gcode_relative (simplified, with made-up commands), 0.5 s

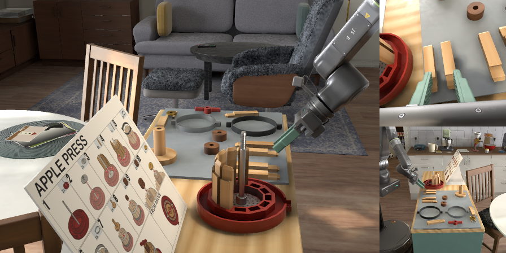R 507 14 83, 58 38 -72, 40 -90 -15, 33. Base. Camera 33 1027 561, 56 -75 -36, -80 -59 -1

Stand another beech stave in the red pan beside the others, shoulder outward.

G91 G1 X3.1 Y-6.2 Z-17.7 A-5.9 B-4.5 C3.4 S32.7
